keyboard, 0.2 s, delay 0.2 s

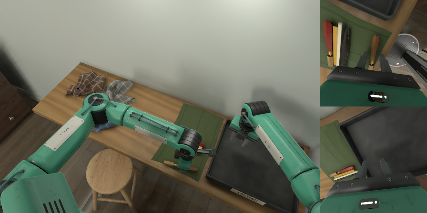R 329 822 433, 0 100 0, 81 0 -58, 40. L 104 892 352, 0 100 0, -28 0 -96, 38. Base. Camera 927, 0 80 60, 100 0 0

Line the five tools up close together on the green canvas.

L> f4
